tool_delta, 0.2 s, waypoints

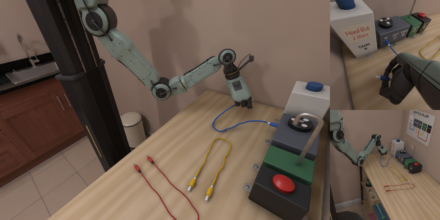R 372 461 696, 41 84 35, 1 38 -92, 1, tips 21 42 128, 26 69 130, 8 54 76, -14 51 68. Base. Camera 520, -5 56 83, 100 9 0

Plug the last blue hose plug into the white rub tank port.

R518511504497506518499t503518491i502483490m500500500r500499500 B500500500
